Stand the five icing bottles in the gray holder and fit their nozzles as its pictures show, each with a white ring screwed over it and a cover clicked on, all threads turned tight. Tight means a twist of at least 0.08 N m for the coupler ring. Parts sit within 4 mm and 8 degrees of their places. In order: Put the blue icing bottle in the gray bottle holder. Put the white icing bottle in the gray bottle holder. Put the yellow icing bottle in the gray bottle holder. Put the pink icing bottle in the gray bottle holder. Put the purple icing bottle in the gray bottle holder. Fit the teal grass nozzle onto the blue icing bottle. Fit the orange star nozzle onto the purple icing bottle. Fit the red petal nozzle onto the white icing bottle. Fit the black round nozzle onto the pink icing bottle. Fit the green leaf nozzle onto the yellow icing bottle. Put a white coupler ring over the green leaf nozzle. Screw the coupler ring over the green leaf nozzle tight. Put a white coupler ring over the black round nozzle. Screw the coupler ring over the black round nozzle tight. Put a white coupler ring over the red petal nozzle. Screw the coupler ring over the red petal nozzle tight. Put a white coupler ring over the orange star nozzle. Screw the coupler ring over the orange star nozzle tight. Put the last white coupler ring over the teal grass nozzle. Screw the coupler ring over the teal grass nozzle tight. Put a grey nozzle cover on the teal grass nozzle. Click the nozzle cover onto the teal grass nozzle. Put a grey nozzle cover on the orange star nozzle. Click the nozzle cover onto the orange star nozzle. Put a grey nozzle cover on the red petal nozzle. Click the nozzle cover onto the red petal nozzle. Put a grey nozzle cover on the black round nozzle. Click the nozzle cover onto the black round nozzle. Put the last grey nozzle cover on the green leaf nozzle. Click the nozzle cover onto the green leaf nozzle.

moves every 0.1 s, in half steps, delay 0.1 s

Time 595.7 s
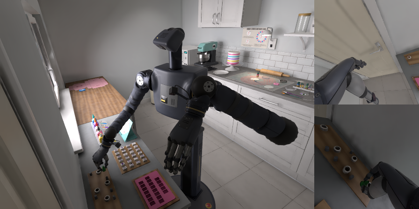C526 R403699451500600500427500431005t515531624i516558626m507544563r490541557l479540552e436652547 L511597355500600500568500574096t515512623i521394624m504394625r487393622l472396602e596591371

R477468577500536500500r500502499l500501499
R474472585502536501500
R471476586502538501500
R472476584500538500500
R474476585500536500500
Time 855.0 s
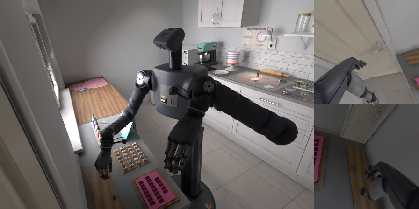C526 R419691426499600501483501401029t514525624i524569625m507569625r490540566l479539559e436657530 L511597356500600500568500574096t515512623i521394624m504394625r487393622l472396602e596591371

R535522415499466497500
R526526435499470497500
R517526461498478499500
R507520483498486499500
R502508494
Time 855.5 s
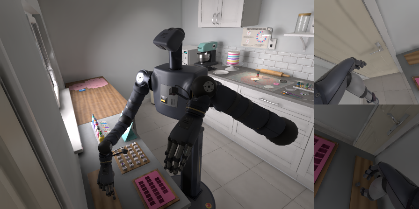C526 R427698408500600500510500401029t514525624i524569625m507569625r490540566l479539559e434655511 L511597355500600500568500574096t515512623i521394624m504394625r487393622l472396602e596591371

hold
hold
R499504502t501501500m500499500
R499520502t501505500i500496500m500495500
R501536503
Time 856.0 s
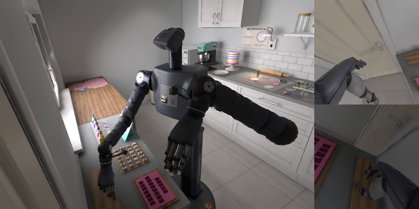C526 R427699408500600500511500401029t515525624i524569625m507569625r490540566l479539559e434655510 L511597355500600500568500574096t515512623i521394624m504394625r487393622l472396602e596591371

R502540501t500504500i500496500m500495500
R500538500t500504500i500496500m500495500
R500530500i500496500m500495500
R502518501t500504500i500496500m500495500
R502508501t500504500i500495500m500495500
